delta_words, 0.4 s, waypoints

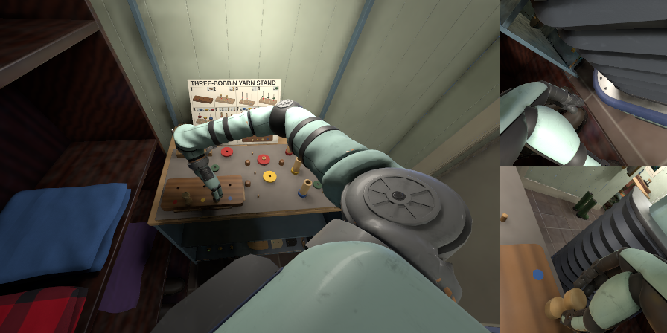R -104 525 308, 0 100 -1, 58 0 -82, 27, tips 12 19 105, 18 59 105, 4 59 105. L -210 970 -208, 4 96 -28, 13 -28 -95, 81, tips 13 10 103, 18 -89 104, 3 -90 105. Base. Head -36 48. Camera 1436, 3 77 63, 100 -4 0

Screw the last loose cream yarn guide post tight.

R right 1 up 1 ccw 3 open 1t500500500i500500500 L right 0 tipaway 0t500500500 B500500500
